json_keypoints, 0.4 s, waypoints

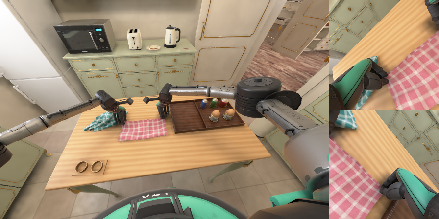R 526 -58 20, -35 -7 -93, 91 20 -36, 0, tips 16 44 124, 17 54 126, 4 45 125, -13 47 121, -28 49 110. L 509 177 26, -36 1 -93, -93 7 36, 0, tips 15 -44 125, 22 -53 126, 3 -48 126, -13 -47 122, -28 -49 110. Base. Head -8 46. Camera 91 -11 566, 67 -10 -74, -14 -99 0
{"right": {"points": [567.7, -49.4, 131.7, 516.5, -60.1, 23.2, 534.7, -56.1, 16.1], "thumb": [16.3, 44.1, 124.0], "index": [16.9, 54.0, 126.4], "middle": [4.4, 44.9, 124.7], "ring": [-12.9, 47.0, 121.2], "little": [-28.0, 48.6, 109.5]}, "left": {"points": [551.3, 175.1, 137.8, 499.3, 177.6, 29.2, 518.0, 176.3, 22.1], "thumb": [14.8, -43.6, 124.6], "index": [22.4, -52.8, 126.4], "middle": [2.9, -47.8, 125.5], "ring": [-12.6, -46.9, 121.8], "little": [-27.9, -49.0, 109.5]}, "base": [0.0, 0.0, 0.000], "head": [-0.140, 0.804]}

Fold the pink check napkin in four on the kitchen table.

{"right": {"points": [571.5, -49.7, 128.0, 521.0, -60.3, 19.2, 539.3, -56.3, 12.2], "thumb": [17.0, 63.5, 115.4], "index": [19.5, 37.6, 120.4], "middle": [4.7, 41.1, 122.5], "ring": [-12.9, 47.7, 121.3], "little": [-27.7, 49.4, 109.5]}, "left": {"points": [555.4, 175.2, 133.0, 503.9, 177.6, 24.2, 522.9, 176.3, 17.0], "thumb": [17.4, -63.8, 116.0], "index": [19.7, -37.1, 119.9], "middle": [4.6, -42.8, 122.7]}, "base": [-0.1, 0.1, 0.000]}
